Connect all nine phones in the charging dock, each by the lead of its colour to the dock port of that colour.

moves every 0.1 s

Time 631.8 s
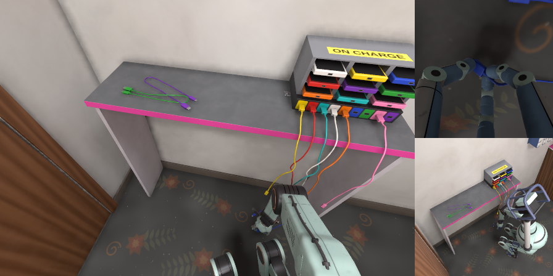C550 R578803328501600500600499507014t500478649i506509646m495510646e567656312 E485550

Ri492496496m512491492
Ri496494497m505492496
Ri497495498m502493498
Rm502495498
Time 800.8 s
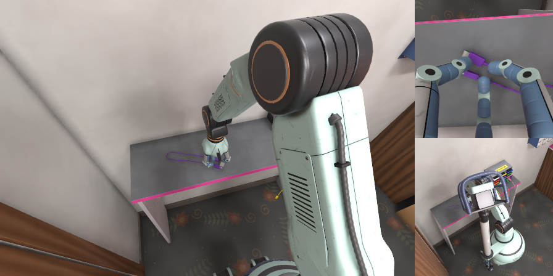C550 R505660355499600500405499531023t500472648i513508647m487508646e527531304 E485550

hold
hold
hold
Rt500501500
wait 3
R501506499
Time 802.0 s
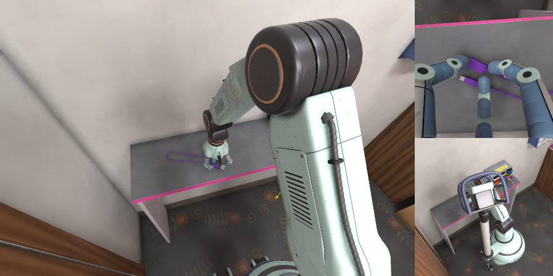C550 R505664354499600500405499531026t500468647i513508647m487508646e527533306 E485550

R500504500
R500503500t500499500
R500502500
hold
R500502500500501500500
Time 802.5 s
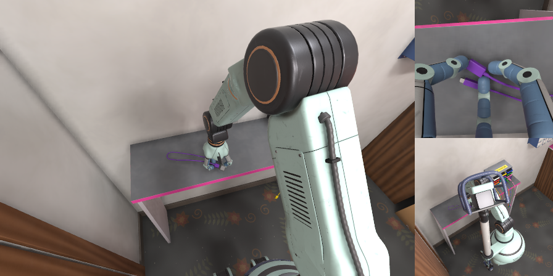C550 R506665355500600500405500531026t500468646i513508647m487508646e526534307 E485550

hold
Rt500500501
Ri490494498m508495499
Ri489494496m511493496
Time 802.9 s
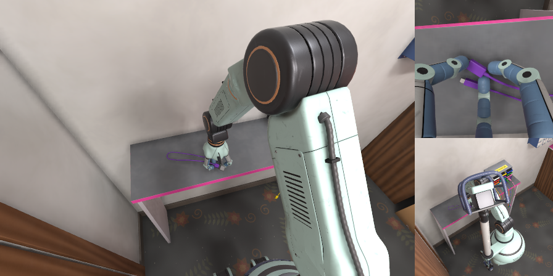C550 R506665355500600500405500532023t500469646i512507647m488507647e526534307 E485550

Ri489493496m513492495
Ri486491492m516490491
Ri489492494m512491493
Rt500502499i492494495m509492494
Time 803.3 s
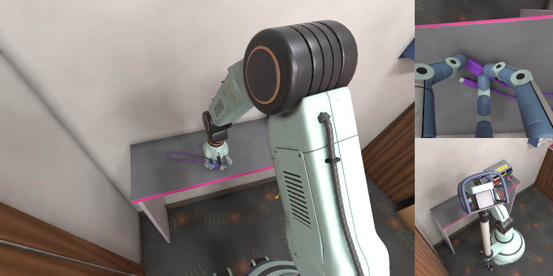C550 R505665355500600500405500532017t500466647i506503645m493503646e526534307 E485550

Rt500506498i494495496m508494496
Rt500508497i495496497m507495496
Rt500511496m506495496
hold
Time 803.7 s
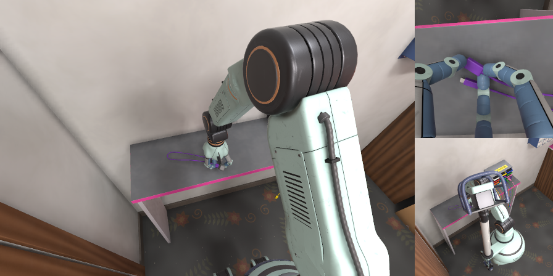C550 R506665355500600500405500532017t500466646i507503646m493503646e526534307 E485550

hold
R500499500t500504501
R500497500t500506501
R500495499t500508501
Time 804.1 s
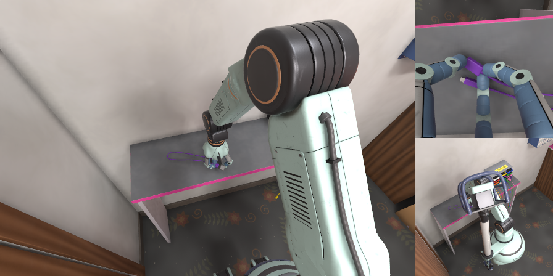C550 R506665355500600500405500532017t500466648i507502646m493503646e526533306 E485550

R501494499t500511499
R502493499t500511497
R502493500t500506497i492496496
R503492499
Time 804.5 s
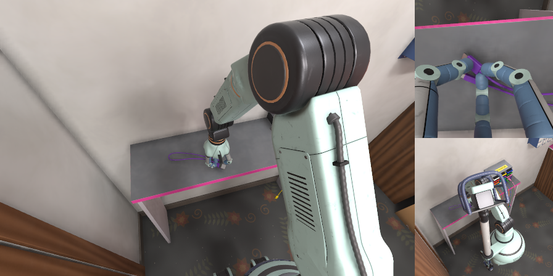C550 R506662354499600500405499532009t500476646i506500645m493501645e527532305 E485550

R504492499
R503495499
hold
hold
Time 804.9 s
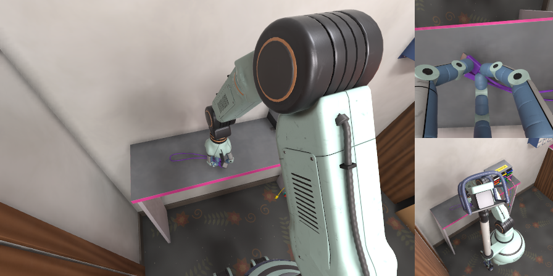C550 R507660354499600500405499532009t500476645i506499645m492500645e528530303 E485550

Rt500497502i492497496m508497496
Rt500496503i491496495m510496495
Rt500495503i490495494m511495494
Rt500497501i490496494m511495494
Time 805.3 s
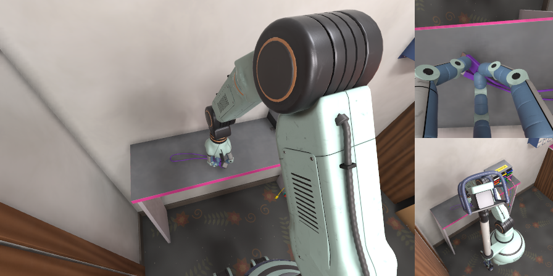C550 R507660354499600500405499532012t500472648i505497644m494497644e528530303 E485550

Rt500500499i489496494m511495494
Rt500503498
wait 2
Rt500503499
Rt500505499
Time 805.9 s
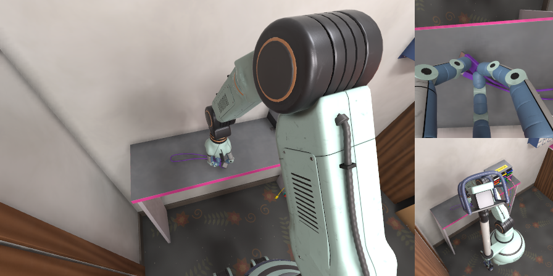C550 R507660354499600500405499532012t500472647i505495644m494496645e528530303 E485550

Rt500506498
Rt500507498
Rt500511499
Rt500508501
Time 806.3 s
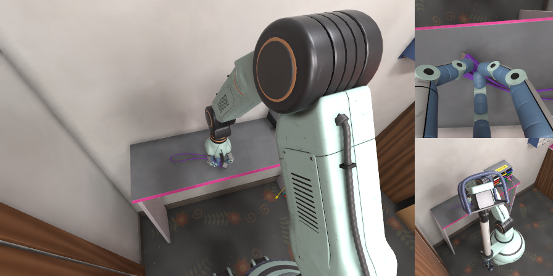C550 R507660354499600500405499532008t500477646i505496645m494497645e528530303 E485550

Rt500506501
Rt500504500i489495493m511494493
hold
hold
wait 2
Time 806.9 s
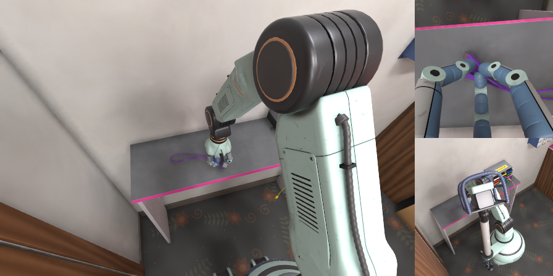C550 R507660354499600500405499532006t500478648i505498645m494498646e528530303 E485550

hold
hold
R502487501501500500500
R503472503
R506462504502500500500
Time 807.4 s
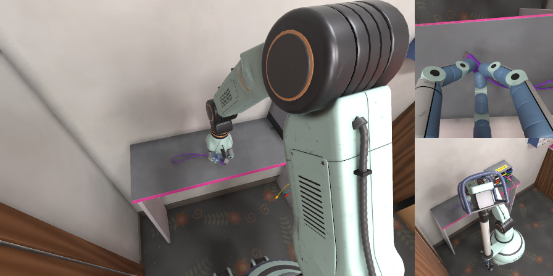C550 R508652355499600501405499532006t500478648i505498645m494498646e530527300 E485550

R508457506503500501500
R508454509503500501500
R508455510503500501500
R507456510504500500500
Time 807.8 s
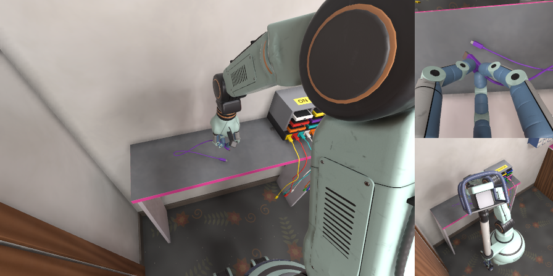C550 R512632358498600507405496532006t500478648i505498645m494498646e535519289 E485550

R507455511504500500500
R507454511504500501500
R506455511505500501500
R506455511505500501500
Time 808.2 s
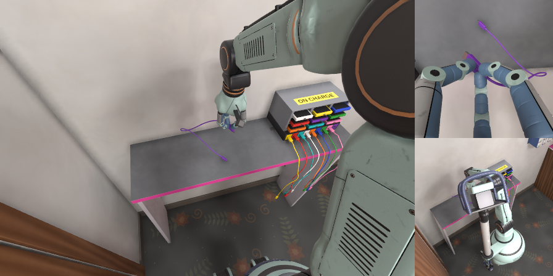C550 R515612363497599514405492531006t500478648i505498645m494498646e539515280 E485550

R506455511504500501500
R506454512504500501500
R506455511505500501500
R506455511505500501500
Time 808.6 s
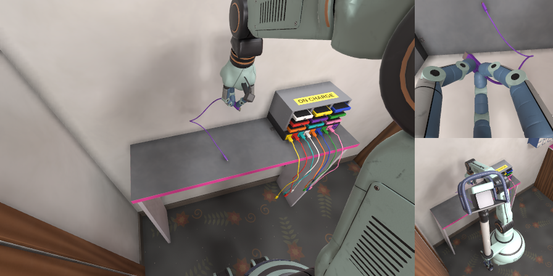C550 R518591368495598521405489530006t500478648i505497645m494498646e542512274 E485550

R506455511504500501500
R506454511504500501500
R506455510504500500500
R505454509504500500500
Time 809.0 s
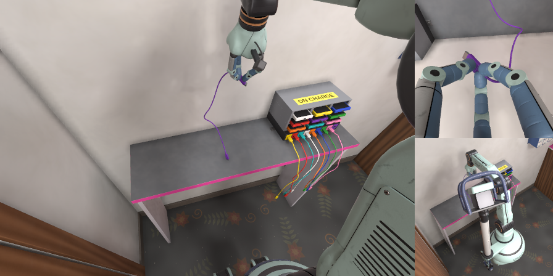C550 R520571372494596526406486530006t500478648i505497645m494498646e543512272 E485550

R504454509504500501500
R504454507503500501500
R503455505502500500500
R501459503
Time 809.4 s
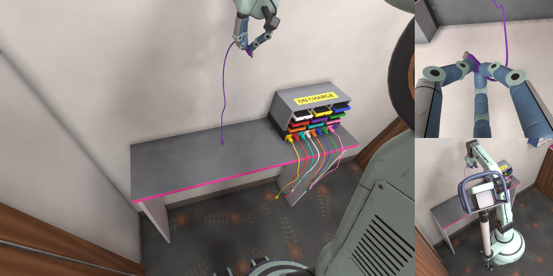C550 R522551375493595530406484529006t500478648i505497645m494498646e543512273 E485550

R500467501
R500481501
hold
R500500500
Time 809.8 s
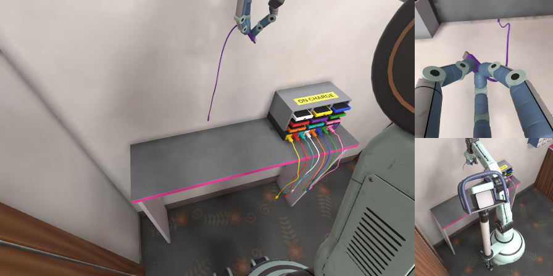C550 R522544375493595530406484529006t500478648i505497645m494498646e542513276 E485550

hold
hold
hold
hold
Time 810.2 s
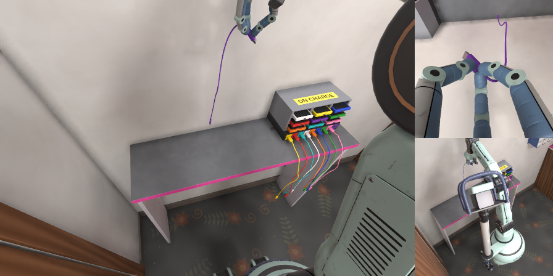C550 R522544375493595530406484529007t500478648i505497646m494498646e542513276 E485550

hold
hold
hold
hold
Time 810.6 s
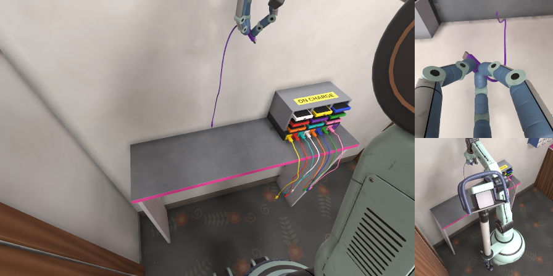C550 R522544375493595530406484529007t500478648i505497646m494498646e542513276 E485550

hold
hold
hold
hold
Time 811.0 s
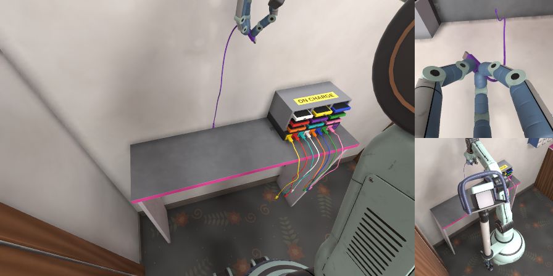C550 R522544375493595530406484529007t500478648i505497646m494498646e542513276 E485550

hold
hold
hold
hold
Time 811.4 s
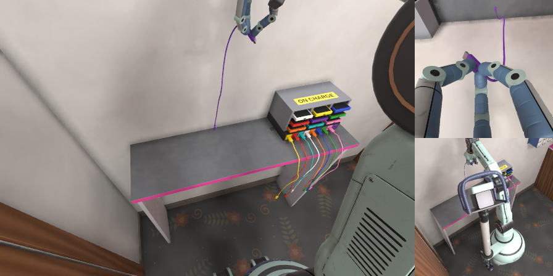C550 R522544375493595530406484529007t500478648i505497646m494498646e542513276 E485550

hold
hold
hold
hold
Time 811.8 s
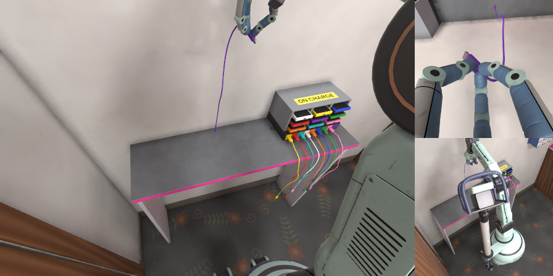C550 R522544375493595530406484529007t500478648i505497646m494498646e542513276 E485550

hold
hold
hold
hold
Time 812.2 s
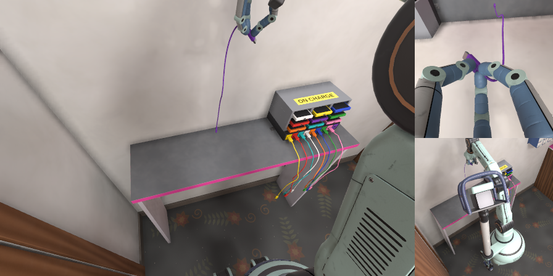C550 R522544375493595530406484529007t500478648i505497646m494498646e542513276 E485550

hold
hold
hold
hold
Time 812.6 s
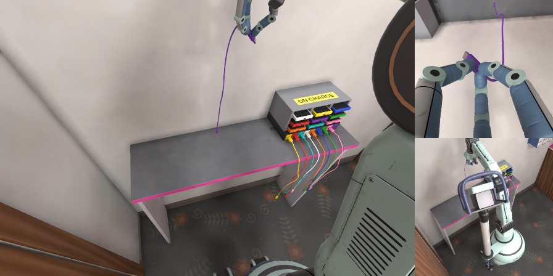C550 R522544375493595530406484529007t500478648i505497646m494498646e542513276 E485550

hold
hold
R510497503501504501500
R521495505502509503500
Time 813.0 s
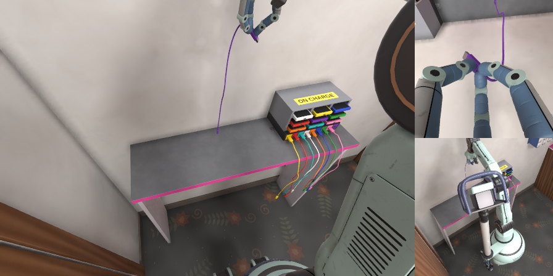C550 R525543376494595531407483533007t500478648i505497646m494498646e543513276 E485550

R535498506501515504500
R546503507500520505500
R553504503500524506500
R558503498501526507500
